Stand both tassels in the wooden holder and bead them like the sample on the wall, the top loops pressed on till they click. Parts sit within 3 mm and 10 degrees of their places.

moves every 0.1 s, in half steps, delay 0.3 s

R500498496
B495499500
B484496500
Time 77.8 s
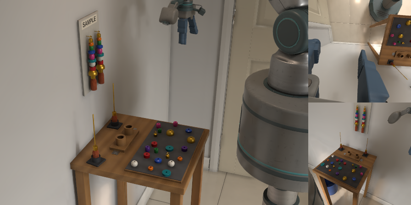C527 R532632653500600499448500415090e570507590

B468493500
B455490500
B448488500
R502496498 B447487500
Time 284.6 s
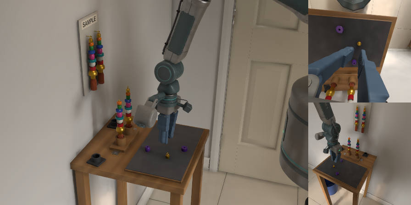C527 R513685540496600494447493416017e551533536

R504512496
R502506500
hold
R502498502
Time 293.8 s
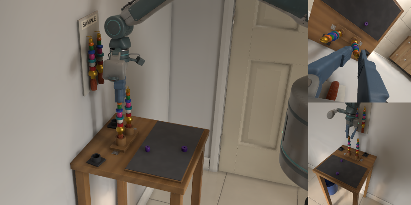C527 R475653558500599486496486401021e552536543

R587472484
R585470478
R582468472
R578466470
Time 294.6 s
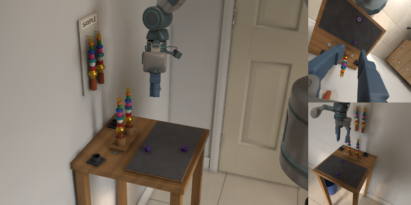C527 R505643550498599486496486401040e567510539

hold
R506498498
hold
hold
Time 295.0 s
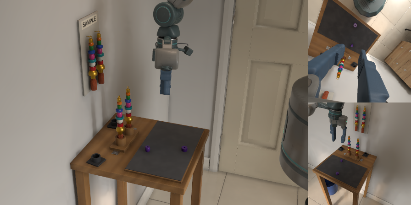C527 R512639547499599486496486401040e573504537

hold
hold
hold
hold
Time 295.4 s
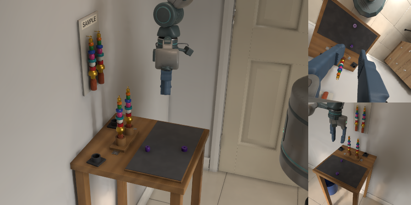C527 R512640547499599486496486401040e573504537

hold
hold
hold
hold
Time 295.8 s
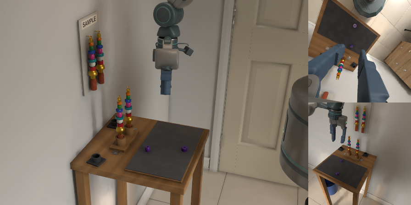C527 R512640547499599486496486401040e573504537

done
